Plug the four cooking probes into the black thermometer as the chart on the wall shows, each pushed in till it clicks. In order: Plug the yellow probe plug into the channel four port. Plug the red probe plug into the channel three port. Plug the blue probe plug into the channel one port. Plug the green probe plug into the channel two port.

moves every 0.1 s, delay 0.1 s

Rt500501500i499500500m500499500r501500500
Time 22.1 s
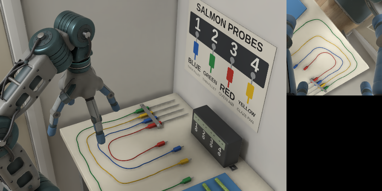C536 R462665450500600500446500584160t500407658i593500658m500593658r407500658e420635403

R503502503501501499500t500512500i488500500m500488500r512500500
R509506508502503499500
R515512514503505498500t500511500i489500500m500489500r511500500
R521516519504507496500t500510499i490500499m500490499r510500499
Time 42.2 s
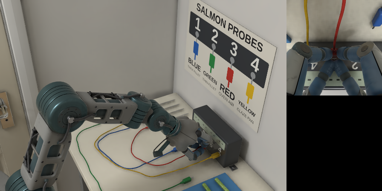C536 R548720483561573532513451586008t500483656i519500657m500510652r490500652e454640429

Rr501500500
Rm500499499r501500499
R500500500m500499499
R502502500501500498500r501500499
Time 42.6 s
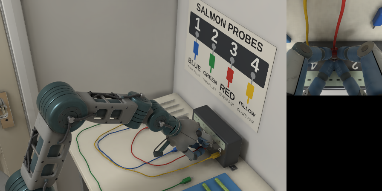C536 R548720483561572532513451586011t500482657i520500657m500511653r489500653e454640429

R503504501502501497500t500507497i488501494m500497498r503500498
R505503502t500508496i486501493m500495497r505500497
R506501504i486501493
R507500504500500499500i486501493
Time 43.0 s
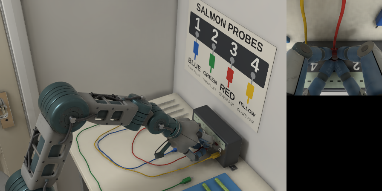C536 R550721484563570532513449585009t500482656i519500657m500511653r489500653e455640430

R508500504501500498500i486501493
R508500504501500497500
R510500505501500497500t500510495i483501491m500493496r507500496
R510500506502500497500t500512494i480501489m500490494r510500494
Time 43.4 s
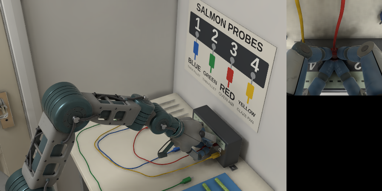C536 R552721485565569533512449585009t500482656i519500656m500510652r489500652e457641431

R511499506502500497500t500514493i477501487m500487492r513500492
Rt500515492i474501485m500485491r515500491
Rt500518490i472500483m500482488r518500488
Rt500519490i471500482m500482488r519500488
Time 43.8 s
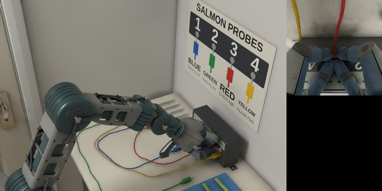C536 R554721486566567533511448584007t500483656i519500656m500509652r491500652e457642432

hold
Rt500517490i472500483r517500488
R506499503t500508496i486500493m500491495r508500495
R505499503t500499500i501500500m500501500r499500500
R503499502t500498500i502500500m500502500r498500500
R501500501t500496500i504500500m500504500r496500500
R499500500t500493500i507500500m500510502r490500502
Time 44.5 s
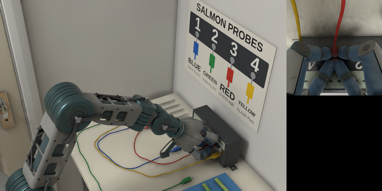C536 R554721486567567534510447584012t500480656i522500656m500511652r489500652e457642432

R497500499t500490502i509500501m500513504r487500504
R495500498i507500501m500514505r485500505
R493500496t500497501i502500501m500515505r485500505
R490497496m500514504r486500504
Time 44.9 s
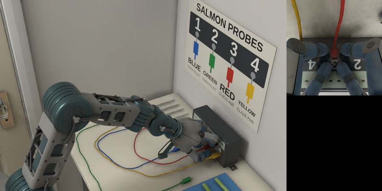C536 R552721485567566534510447584033t500471657i530500657m500523656r476500656e456641431

R487492496t500501500m500509503r491500503
R480488499t500502499i497500499m500498500r501500500
R473486502499499501500t500507497i489500495m500486495r514500495
R467488508499498502500t500502499i496500499m500495498r505500498
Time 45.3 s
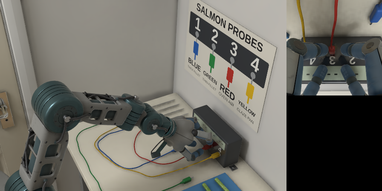C536 R544717484567566534510447584034t500474656i526500656m500527657r472500657e449638427

R463493514499497503500t500507498i489500496m500489495r512500495
R465500515498498503500t500496502i505500502m500504502r496500502e485496496
R471505513498498503500t500502500i497500499m500495499r505500499e490498499
R480508508t500496502i505500503m500505503r495500503e495499501
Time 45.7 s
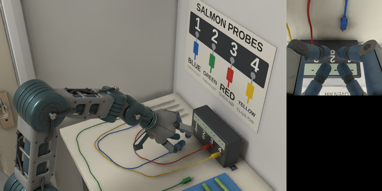C536 R530716489563569535509449586028t500475656i522500655m500522655r477500655e442635426

R489509505499499502500t500503499i495500499m500496499r504500499
R494508501t500498501i504500502m500504502r497500502
R498504500500499501500t500499501r497500502
Rr496500502
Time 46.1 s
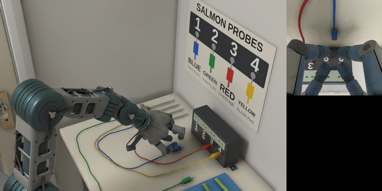C536 R526719490561571535509450586029t500475657i523500656m500523656r477500657e441635426

Ri502500501
hold
R501501500
R503506501
R505511502
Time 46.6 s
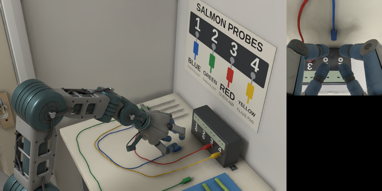C536 R527719490561571535509450586031t500474658i525500657m500525657r475500658e442636427

R506515503500499499500
R505515503
R503514501
R502511501
